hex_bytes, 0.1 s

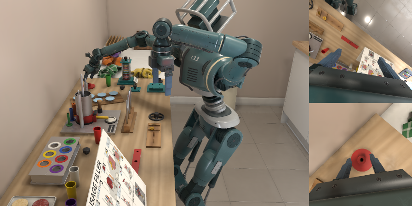R -437 759 1952, -41 87 28, 55 -1 84, 54. L 28 437 1052, 0 100 0, 35 0 -94, 110. Base. Camera 826, 0 43 90, 100 -1 0

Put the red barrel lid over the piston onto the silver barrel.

7D380185B800800800824800800800800800800000800800800
